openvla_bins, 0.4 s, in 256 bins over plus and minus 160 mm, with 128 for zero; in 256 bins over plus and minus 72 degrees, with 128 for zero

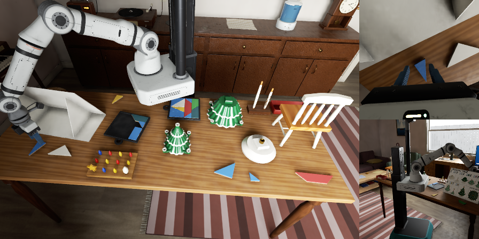R -663 89 926, -2 71 71, 86 37 -35, 51. Base. Camera 774, 2 -71 -71

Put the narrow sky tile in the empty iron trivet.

128 129 129 128 128 128 118 128 128 128
